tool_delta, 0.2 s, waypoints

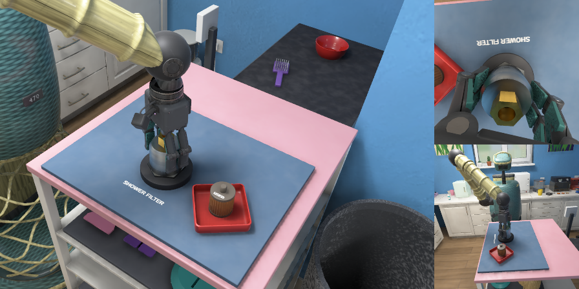R -59 601 645, 0 100 0, -60 0 80, 72. Camera 1531, 5 66 75, 100 -8 0

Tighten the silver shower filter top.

R500500467500500500535
